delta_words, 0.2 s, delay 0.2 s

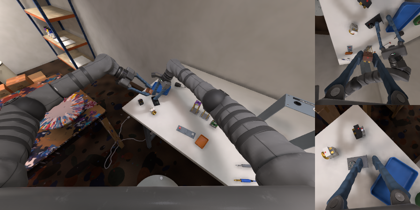R -19 594 570, -47 88 -9, -32 -7 95, 32. L -56 456 477, 76 65 -4, 33 -33 88, 29. Camera 621, 0 78 63, 100 0 0

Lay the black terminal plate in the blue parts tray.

R left 2 down 4 near 1 tipaway 0 close 32 L right 0 close 29
